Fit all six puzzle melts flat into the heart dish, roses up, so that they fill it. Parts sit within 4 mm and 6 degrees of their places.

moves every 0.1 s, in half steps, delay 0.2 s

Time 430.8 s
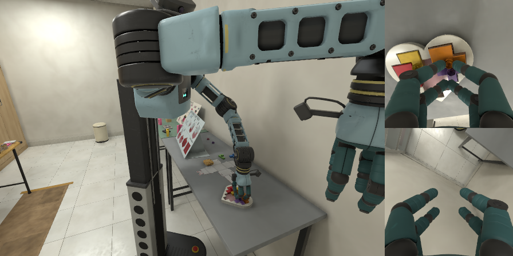C519 R557546304500600500561500579033t519475631i519525631m481525631r481476631e481497317 L554646419500600500517500402009t518513630i519488630m481493629r481504629e543552484

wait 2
L498500501t500492497i500513494m500511494r500489494
L500502502t500498499i500504498m500503498r500497498
Lt500501500i500499500m500499500r500501500
Lt500503500i500497500m500497500r500503500
L497498503t500505500i500495500m500494500r500506500
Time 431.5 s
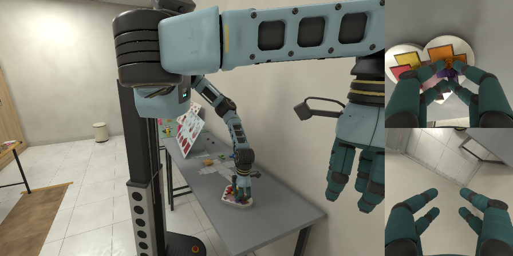C519 R557546304500600500561500579033t519475631i519525631m481525631r481476631e481497317 L554647419500600500517500401012t518514630i519486630m481492629r481505629e542553483

L497494503t500513500i500487500m500486501r500517501
L498476508t500509501m500486502r500517502
L498456518500502500500i500493500
L495450554500508500500i500499501r500507501
L493456597500514500500m500497500
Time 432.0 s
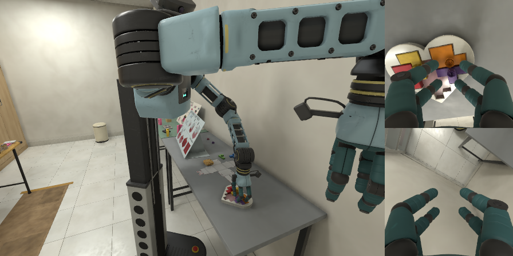C519 R557546304500600500561500579033t519475631i519525631m481525631r481476631e481497317 L554645419500600500517500401035t518525631i519474631m481478631r481521631e544552486

L489472639500520500500
L487484664500524502500
L486492676500528502500e503456647
L485498680501532502500e492450642
L485500680501534502500
